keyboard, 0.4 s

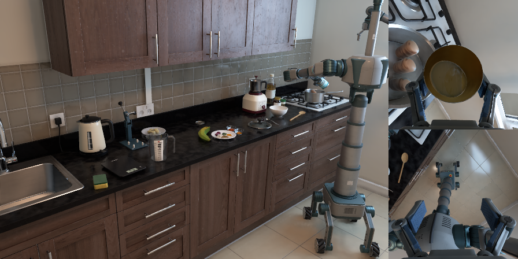R 1320 223 2658, 0 100 0, 100 0 -9, 96. L 1127 601 2962, 59 42 69, 62 -79 -4, 74. Base. Camera 1747, 0 34 94, 100 0 0

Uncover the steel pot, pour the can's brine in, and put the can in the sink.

L> a1 f5 k1 l7 x10
